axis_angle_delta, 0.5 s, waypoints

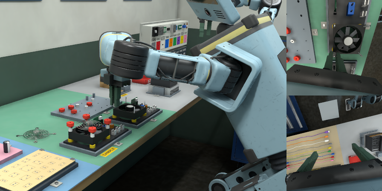R 376 -480 273, 0 0 -100, 0 100 0, 110. L 464 277 75, -1 1 -100, -98 22 1, 11. Base. Camera -185 1335 470, 43 -86 -28, -89 -46 4

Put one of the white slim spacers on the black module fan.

right position: 0.0 0.0 0.0
left position: 0.0 0.0 -0.9; rotation: -0.78 -0.63 0.02 0.5; gripper: 0.0
